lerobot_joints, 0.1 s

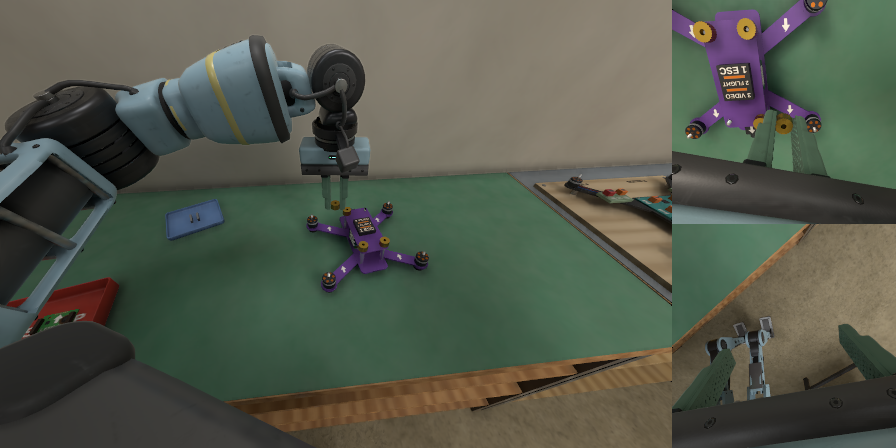R joints 26 122 29 122 128 -90 42, 365 -339 205, 0 0 -100, 0 -100 0, 110. L joints 133 30 -87 90 -80 98 78, 548 142 111, -1 -1 -100, -30 95 0, 17. Torso joints 330. Base. Head 19 44. Camera 217 27 385, 68 24 -69, 33 -95 0
{"right_j1.pos": 26.5, "right_j2.pos": 121.7, "right_j3.pos": 29.2, "right_j4.pos": 122.3, "right_j5.pos": 128.0, "right_j6.pos": -89.8, "right_j7.pos": 42.1, "right_grip.pos": 100, "left_j1.pos": 132.8, "left_j2.pos": 30.1, "left_j3.pos": -86.8, "left_j4.pos": 89.7, "left_j5.pos": -80.3, "left_j6.pos": 98.4, "left_j7.pos": 77.9, "left_grip.pos": 16, "t1.pos": 329.9, "forward.pos": 0.0, "left.pos": 0.0, "turn_left.pos": 0.0, "pan.pos": 19.0, "tilt.pos": 43.6}

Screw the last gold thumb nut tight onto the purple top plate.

{"right_j1.pos": 26.5, "right_j2.pos": 121.7, "right_j3.pos": 29.1, "right_j4.pos": 122.3, "right_j5.pos": 128.0, "right_j6.pos": -89.8, "right_j7.pos": 42.1, "right_grip.pos": 100, "left_j1.pos": 133.0, "left_j2.pos": 26.3, "left_j3.pos": -87.7, "left_j4.pos": 84.2, "left_j5.pos": -80.5, "left_j6.pos": 97.7, "left_j7.pos": 100.6, "left_grip.pos": 11, "t1.pos": 330.4, "forward.pos": -0.1, "left.pos": 0.0, "turn_left.pos": 0.0, "pan.pos": 19.0, "tilt.pos": 43.6}
